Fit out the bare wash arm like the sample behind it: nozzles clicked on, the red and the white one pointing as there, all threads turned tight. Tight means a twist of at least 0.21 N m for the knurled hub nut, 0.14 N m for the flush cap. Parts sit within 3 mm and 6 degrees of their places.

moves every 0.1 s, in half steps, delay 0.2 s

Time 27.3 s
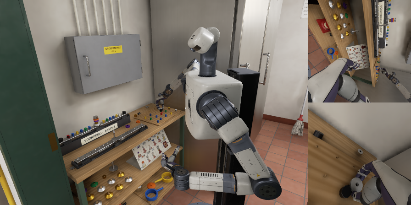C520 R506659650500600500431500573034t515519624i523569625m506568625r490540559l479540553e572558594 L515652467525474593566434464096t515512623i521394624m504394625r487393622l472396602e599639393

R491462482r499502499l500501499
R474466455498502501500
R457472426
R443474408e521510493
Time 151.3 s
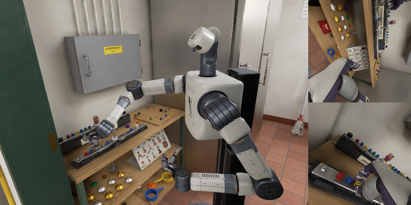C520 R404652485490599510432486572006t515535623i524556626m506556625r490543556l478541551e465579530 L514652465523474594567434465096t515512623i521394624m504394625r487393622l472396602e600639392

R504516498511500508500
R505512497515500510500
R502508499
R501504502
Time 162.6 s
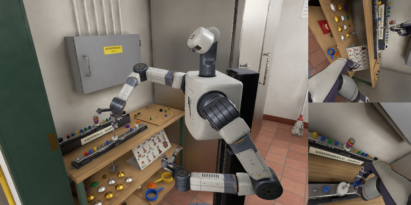C520 R427633511496599511458488590007t515534624i524557625m506556625r490543556l478542551e472557549 L514652465523474594566434465096t515512623i521394624m504394625r487393622l472396602e600639392

R439548435498468501500e475540448
R447546442500474500500e479536452
R456536455498478501500
R469528467498484501500
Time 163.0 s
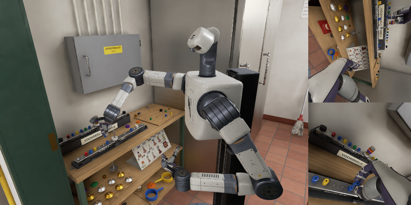C520 R414642497493599510440488579007t515534624i524557625m507556626r490543556l478542551e467563538 L514653465523474594566434466096t515512623i521394624m504394625r487393622l472396602e600640392

R482518482499490503500
R492508493
R497502499500498500500
hold
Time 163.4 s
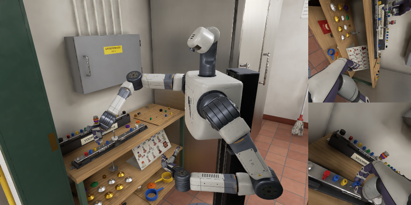C520 R409646491492599509432488572007t515534624i524557625m507556626r490543556l478542551e466566534 L514652465523474594566434465096t515512623i521394624m504394625r487393622l472396602e600639392

hold
R501510502t502516495i498492497m499492496
R501522502t502519493i497490496m499491495
R503524501
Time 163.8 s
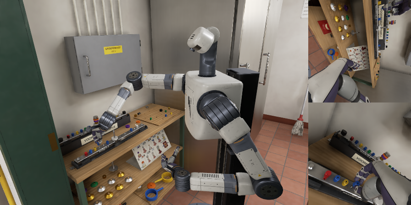C520 R408647491492599509432488572007t515534624i524557625m507556626r490543556l478542551e466566534 L514652465523474594566434465096t515512623i521394624m504394625r487393622l472396602e600639392

R503518501t502519493
R499514503494500497500
R497512504488500490500
R497514506485502485500
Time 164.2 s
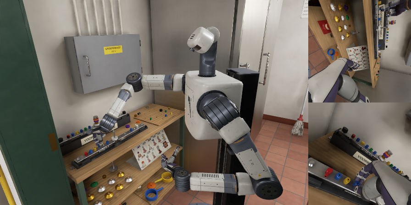C520 R409651491492599509432488572007t515534624i523557625m506555625r490543556l478542551e466568534 L514652465523474594566434465096t515512623i521394624m504394625r487393622l472396602e600639392

R497514506489500488500
R503516501503500501500
R509516495519500515500
R511518492528500524500
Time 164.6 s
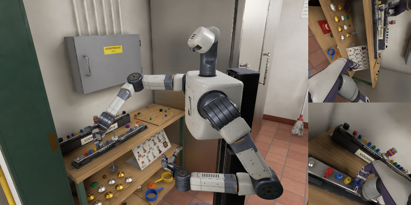C520 R408652492499600501431499573007t515534624i523557625m506555624r490543556l478542551e466569536 L514652465523474594567434466096t515512623i521394624m504394625r487393622l472396602e600639392

R510520493525500523500
R504518498506500503500
R498518505485500485500
R494516510475500475500
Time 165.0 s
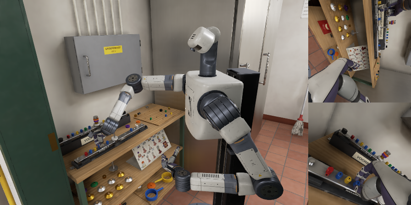C520 R409652491484597516433477571007t516535624i523558625m506556624r490543556l478542551e465570530 L514652465523474594567434465096t515512623i521394624m504394625r487393622l472396602e600639392

R494516510476500476500t501518494i498488496m500493498
R500518504494500492500
R505516497511500508500
R507512496512500510500
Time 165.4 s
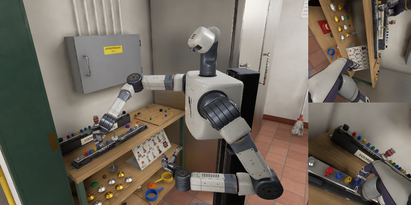C520 R408652492497600503432496573007t516535624i523557625m506555624r490543556l478542551e466569536 L514652465523475594567434466096t515512623i521394624m504394625r487393622l472396602e600639392

R504508498506500503500
R501504502
R501502502
hold
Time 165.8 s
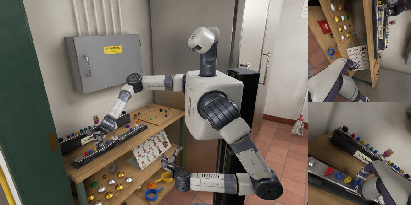C520 R409652491491599509432488572007t516535624i524558626m506556625r490543556l478542551e465569533 L514652465523474594566434465096t515512623i521394624m504394625r487393622l472396602e600639392

R500502500
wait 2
R500506500t501523490i498486494m499490495
R500510500t501525490i497485494m499489495
R499514503495500496500
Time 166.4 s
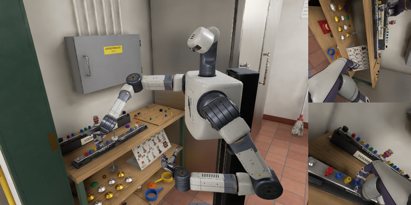C520 R409652491492599509432488572006t516535624i524558625m506556625r490543556l478542551e465569533 L514652465523474594566434465096t515512623i521394624m504394625r487393622l472396602e600639392

R497518504492500493500t501524490
R498522505490500489500
R498526505491500491500
R503526501502500499500
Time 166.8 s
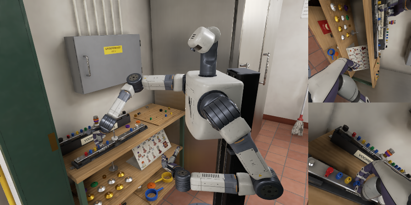C520 R408652491496600504432494573006t515535624i523558625m506555625r490543556l478542551e466569535 L515652465523474594567434465096t515512623i521394624m504394625r487393622l472396602e600639392

R505528497514500509500t503525490i498487495m500488494
R508528494519498515500
R508528494516498514500
R503526496504500503500
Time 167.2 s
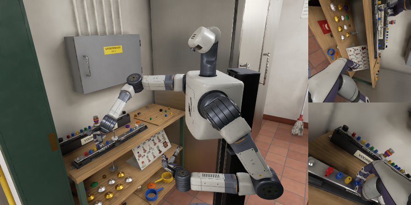C520 R409653491489599511433485572006t516536624i524558625m507555625r490543556l478542551e465570532 L515652465523474594567434465096t515512623i521394624m504394625r487393622l472396602e600639392

R498520501492500489500
R496516502489500488500
R496510502
R498504501498500496500
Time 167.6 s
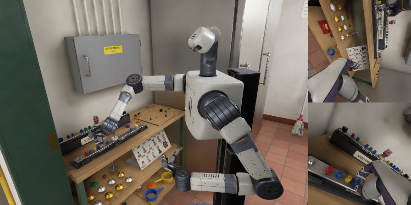C520 R409653491490599509432487573006t516536624i525559626m508556625r490543556l478542551e465570533 L514652465523475594567434466096t515512623i521394624m504394625r487393622l472396602e600639392

R497500499
hold
hold
hold
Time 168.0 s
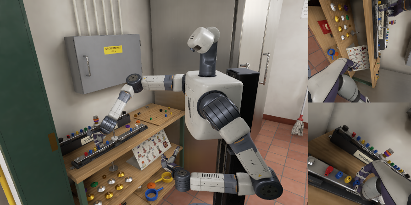C520 R409653491492599509432488573006t516536624i525558626m508556625r490543556l478542551e465570533 L514652465523474594566434466096t515512623i521394624m504394625r487393622l472396602e600639392

R500500500t501513496i498493498m498494497
R501500502t499500500i500499500m500499500
Rt500498500i500502500m500502500
Rt500496500i500504500m501504500
R500498500t500490499i500510499m501513499r500499502l500499501
R498494501t499488500i499511499m500516499r501496504l501497503
R498478501t499492500i499507500m499510500r500499505l500499504
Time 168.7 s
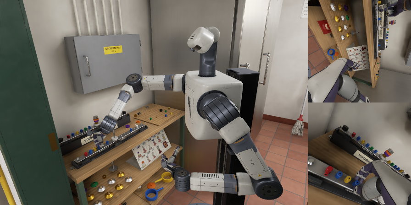C520 R409652492492599509432488572022t516528624i525566625m508565625r490542557l478541551e465569533 L514652465523474594566434465096t515512623i521394624m504394625r487393622l472396602e600639392

R502464504t499497500r500499503l500499503
R511462517500504500500m499499500r500501505l501500505
R527468535500510500500t500501500m499499500
R542464559500518500500l501500504
